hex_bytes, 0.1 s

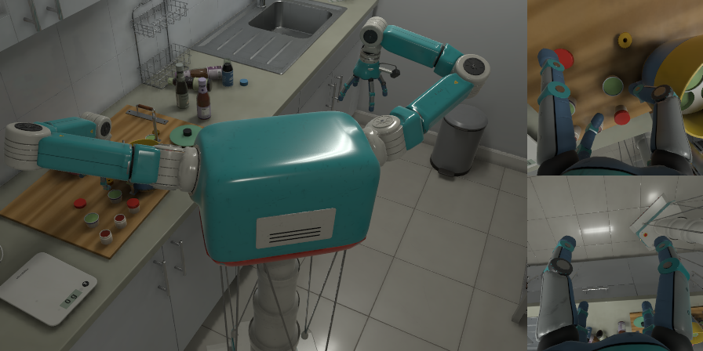R 332 867 1390, 0 100 0, -98 0 -21, 126, tips 0 -73 123, 72 0 123, 0 72 123, -72 0 123. L -446 1060 1195, 2 99 10, 6 -10 99, 54, tips 0 33 123, 90 0 114, 0 -34 123, -96 0 109. Base. Camera 1167, 1 66 75, 100 -2 0

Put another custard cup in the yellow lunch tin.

8008008008008008000008008008008008008008008008008008008008037F1847800800800931800800800800800800800800800800800800800800800
